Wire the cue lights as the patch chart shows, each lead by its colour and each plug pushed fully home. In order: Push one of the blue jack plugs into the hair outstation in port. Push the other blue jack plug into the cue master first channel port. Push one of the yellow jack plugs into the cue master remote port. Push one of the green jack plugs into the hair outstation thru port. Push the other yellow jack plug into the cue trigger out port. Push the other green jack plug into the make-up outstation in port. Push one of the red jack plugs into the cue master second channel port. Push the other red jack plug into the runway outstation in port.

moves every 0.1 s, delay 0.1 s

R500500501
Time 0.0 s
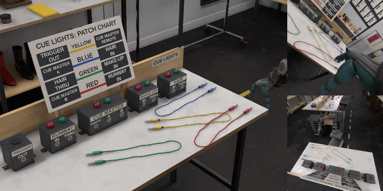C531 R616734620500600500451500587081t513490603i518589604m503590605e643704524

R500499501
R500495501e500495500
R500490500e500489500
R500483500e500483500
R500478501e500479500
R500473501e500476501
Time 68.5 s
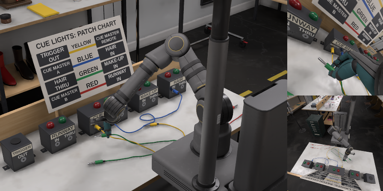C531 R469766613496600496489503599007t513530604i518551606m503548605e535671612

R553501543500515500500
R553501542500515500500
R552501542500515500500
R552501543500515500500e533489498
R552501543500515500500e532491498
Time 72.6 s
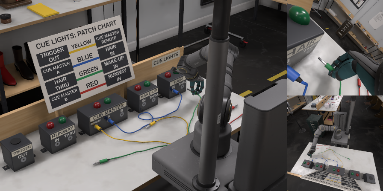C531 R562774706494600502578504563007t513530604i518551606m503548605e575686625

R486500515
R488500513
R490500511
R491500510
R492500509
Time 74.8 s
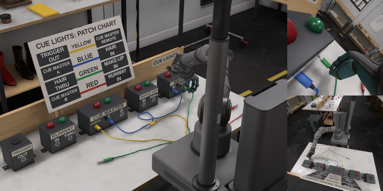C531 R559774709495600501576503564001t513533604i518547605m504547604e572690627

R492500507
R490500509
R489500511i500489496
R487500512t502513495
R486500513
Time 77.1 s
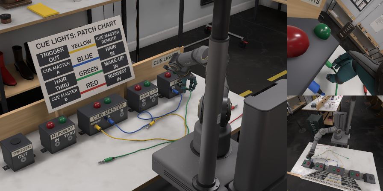C531 R555775712495600501576503564027t513520604i518558605m503559605e569693629

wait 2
R502491497
R505483494
R512476486500497500500
R518476479500493500500
R519482478500487500500
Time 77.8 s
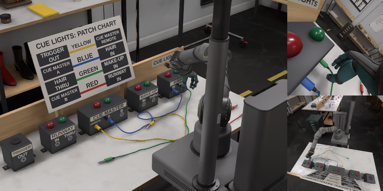C531 R559768708495600501574503567027t513520604i518558605m503559605e573685625

R516489481500482500500
R512495485499479500500e525482482
R510498488499477500500
R509499490499477501500
R509500491500477500500
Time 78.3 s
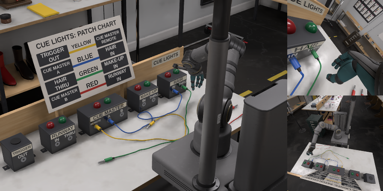C531 R564765702495600499554503584027t513520604i518558605m503559605e583676617

R508500491500477500500
R508500490500477500500
R508499490500478501500
R508500490500478501500
R508500491500478500500
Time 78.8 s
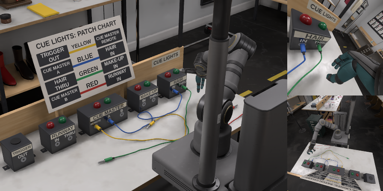C531 R568765697496600498522503597027t513520604i518558605m503559605e591673611

R507500492499480500500
R505500494500484500500
R504499496500489500500
R502499498500493500500
hold
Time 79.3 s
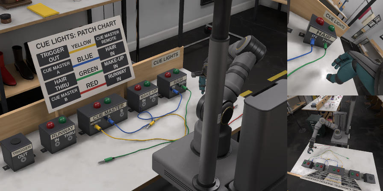C531 R570765695497600497497503600027t513520604i518558605m503559605e597675608

hold
hold
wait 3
R499501500
hold
R499501500
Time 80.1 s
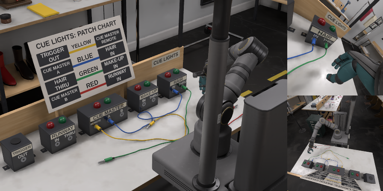C531 R571765694496600497495503600027t513520604i518558605m503559605e598675607

hold
hold
B501497500
B503486500
B506471501
B509457501
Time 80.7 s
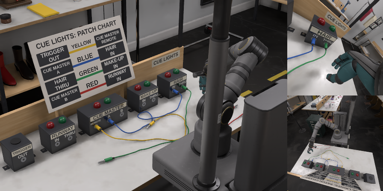C531 R574765698497600497495503600027t513520604i518558605m503559605e601675612

B511448501
B512443501
B512444501
B511450500
B509460500
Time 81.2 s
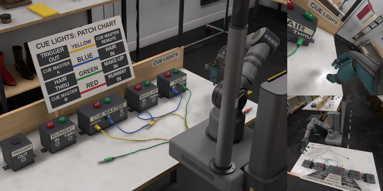C531 R590765720496600496495503600027t513520604i518558605m503559605e619675635

B506473501
B502488501
hold
hold
hold
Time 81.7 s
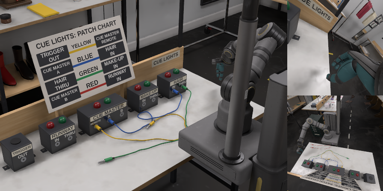C531 R595765727497600497495503600027t513520604i518558605m503559605e623675641

hold
hold
hold
R492500494500498500500
R483501486500495500500
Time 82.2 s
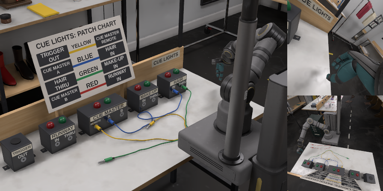C531 R595765727496600496494503600027t513520604i518558605m503559605e623675641

R470502475500490500500
R460503466500487500500
R452504460500485500500
R448505456500484500500e487484495
R447505454499483500500e493491496
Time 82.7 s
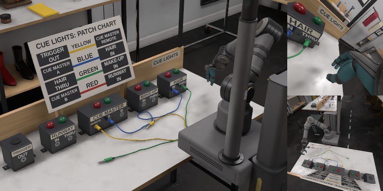C531 R578767713497600497476503597027t513520604i518558605m503559605e618668638

R447505454499483500500e498497498
R447505454499483500500e499501501
R446505454500482500500e499504505
R446504454500482500500e498506508
R446504455500482501500e495508512
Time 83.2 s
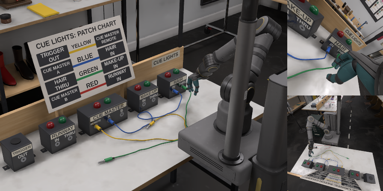C531 R555769693499600496452503588027t513520604i518558605m503559605e617668639

R446504455499483501500e491510515
R446504455499483500500e486511518
R446504454500483500500e481511521
R447504454500483500500e477512522
R448504455500483501500e472512522
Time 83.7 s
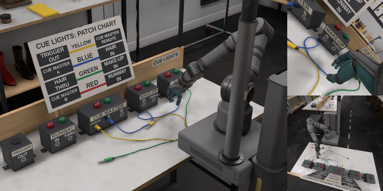C531 R532771673500600496431503572027t513520604i518558605m503559605e611673647

R451504458499484500500e470513521
R460503467500487500500e473510516
R471502476500491500500
R483501486500494501500
R490501492
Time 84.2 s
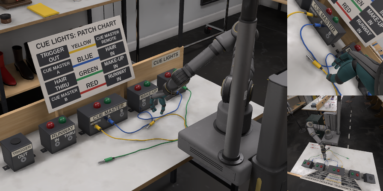C531 R515772659501600496419503559027t513520604i518558605m503559605e600677654

R495500496
R497500498
hold
hold
R500500500
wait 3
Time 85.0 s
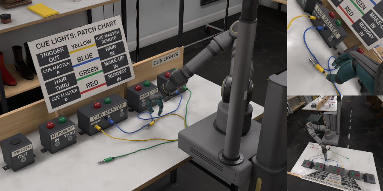C531 R514772658500600495419503558027t513520604i518558605m503559605e599677654

hold
R501499501
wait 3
R497506496500499499500
R495512493
R493518490
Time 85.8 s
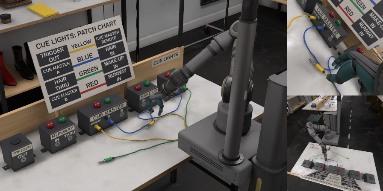C531 R514773658501600495418503557027t513520604i518558605m503559605e598678655

R494521491e492525514
R496520494
R498517498
R499511500
hold
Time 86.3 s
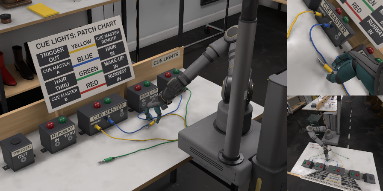C531 R512781655501600495418504557027t513520604i518558605m503559605e595687660

hold
Rt500502500i500497500m500497500
Rt500504500i500495500m500495500
Ri500495500
Rt500504500i500495500m500495500
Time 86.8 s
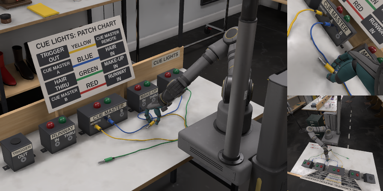C531 R512782655501600495418504557021t513522604i518555605m503556605e595687660

Rt500503500i500495500m500495500
Rt500503500i500495500m500495500
Rt499501500i500494500m500495500
Rt499499500i500494500m500494500
Rt500499500i500492499m500494499
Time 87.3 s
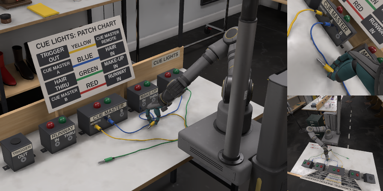C531 R512782655501600495418504557013t513524604i518549606m503550606e595687660

Ri500492499m500493500
Ri500492498m500494499
Ri500493498m500493499
Rt500504499i499497499m500496499
Rt501511498i499494498m501497498
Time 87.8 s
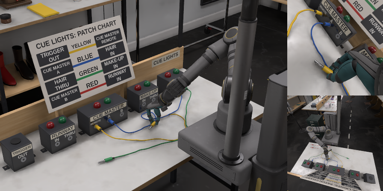C531 R512782655501600495418504557010t513520605i519543606m503543606e595687660

Rt501518496i498490496m501495497
Rt502521494i498487494m501494496
hold
Rt502520494m501493497
hold
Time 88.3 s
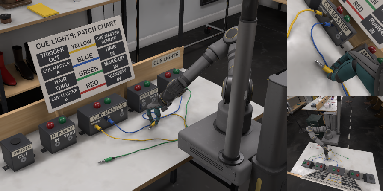C531 R512782655501600495418504557007t512523605i516543606m504542605e595687660

Rm500494497
R500501500
hold
R500500499
R496499494
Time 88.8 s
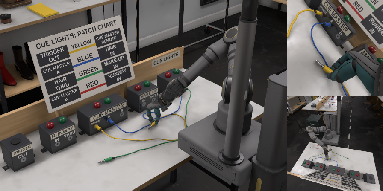C531 R512782655501600495418504557007t512522605i516543605m503542605e595687660

R491497487
R486494480
R484491477e482501501
R485484479e486495499
R488476483e491488495
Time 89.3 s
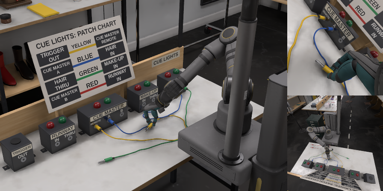C531 R507780648502600495418504557007t512523605i516543606m503541605e589687660

R492468488500504500500e495481492
R495466491500509500500e496479490
R496472491500515500500e491485493
R495481490500519500500e483493496
R494490489500522500500e476499498
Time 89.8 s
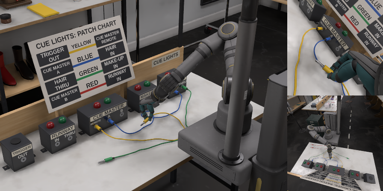C531 R504767643501600495425504567007t512523605i516543606m503541605e586680657

R494495489500523500500e472502499
R494497488500523500500e469504498
R494498488500523500500e468505497
R495499488500523500500e468506496
R495500489500523500500e469507495
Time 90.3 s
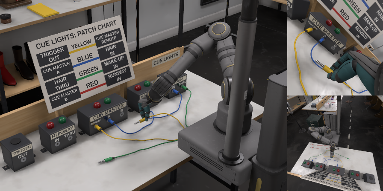C531 R501765637499600495452504588007t512523605i516543606m503541605e573681656

R495500488500523500500e469507494
R494500488500523500500e469508493
R494499488500523500500e470507491
R494500488500523500500e472509491
R495500488500523500500e473510491
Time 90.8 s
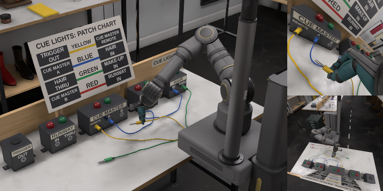C531 R498765632497600496489504599007t512523605i516543606m503541605e560684653

R495500489500523500500
R495499489500522500500
R495499489500522500500
R495500488500523500500
R495500488500523500500
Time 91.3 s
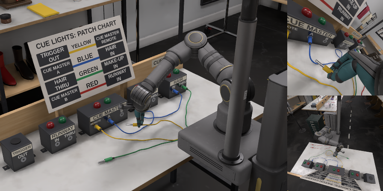C531 R496765627496600497519504598007t512523605i516543606m503541605e550688649

R494500488500523500500e479500482
R494499488500523500500e480496480
R494499488500523500500e482493479
R495499489500523500500e484497482
R495499489500523500500e485499483
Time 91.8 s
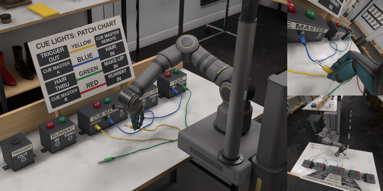C531 R493765622495600499552504585007t512523605i516543606m503541605e542688641

R495499489500522500500e486499483
R494499489500522500500
R495499490500520500500
R496500492500516500500
R498500495500511500500
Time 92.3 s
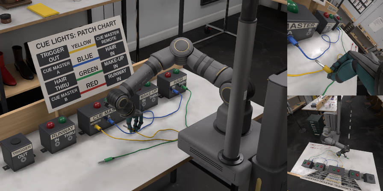C531 R491765617495600501577503564007t512523605i516543606m503541605e536689635

R499500497500507500500
hold
hold
hold
hold
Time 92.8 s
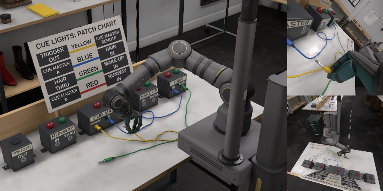C531 R490765616495600501582503557007t512523605i516543606m503541605e535690635

hold
R501499501
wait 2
R501499501 B500502500
B501509500
B502519500
B502529500
B503538500
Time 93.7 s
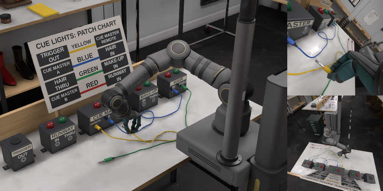C531 R486765613495600501582503557007t512523605i516543606m503541605e530690631

B504547500
B505554500
B505560500
B505565500
B506568500
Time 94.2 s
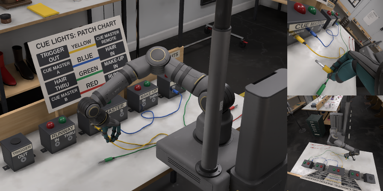C531 R463765597495600501582503557007t512523605i516543606m503541605e506690614

B506569500
B506569499
B506568499
B506565500
B505561500
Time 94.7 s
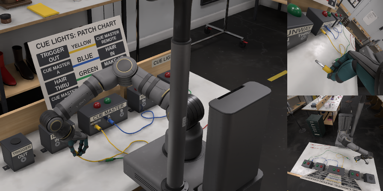C531 R433765576495600501582503557007t512523605i516543605m503541605e476690593

B504555500
B504547500
B504539500
B503530500
B501520500
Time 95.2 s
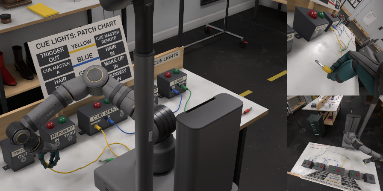C531 R412765561495600501582503557007t512523605i516543605m503541605e456690579

B500509500
hold
hold
hold
hold
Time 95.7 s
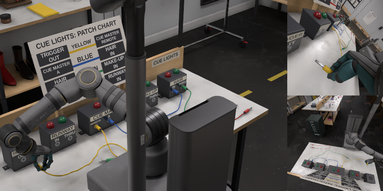C531 R409765559495600501582503557007t512523605i516543605m503541605e455690578

hold
hold
R498505500
R495512500
R492516504
